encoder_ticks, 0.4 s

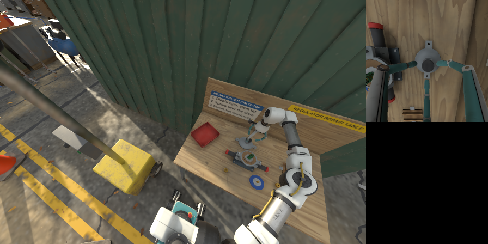R joints 107 29 -107 42 -75 91 -136, 737 -262 101, 0 0 -100, 84 -54 0, 63, tips 0 -38 199, 33 19 200, -33 19 199. Torso joints 290. Base. Camera 120 23 944, 52 25 -82, 42 -91 -1
3270,2381,827,2527,1199,3079,500,63,0,-38,199,33,19,200,-33,19,199,290,0,0,2048

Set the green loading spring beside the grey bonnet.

3398,2538,815,2835,1212,3123,644,63,0,-38,199,33,19,200,-33,19,199,289,0,0,2048
